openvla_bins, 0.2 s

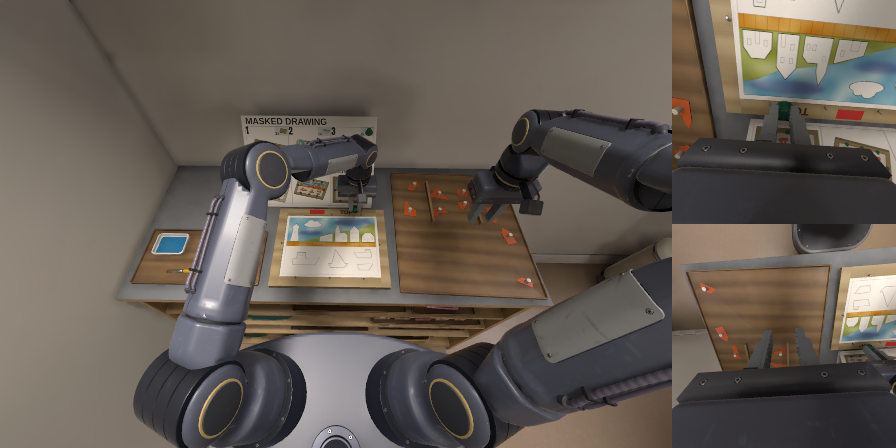R 328 -17 612, 0 56 83, -100 0 0, 30. L 61 -55 866, 0 57 82, -100 -2 1, 14. Base. Head 0 56. Camera 770, 0 -56 -83

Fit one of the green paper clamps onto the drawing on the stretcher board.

128 128 128 128 128 128 70 145 123 132 128 128 128 0 128 128 128 128 128
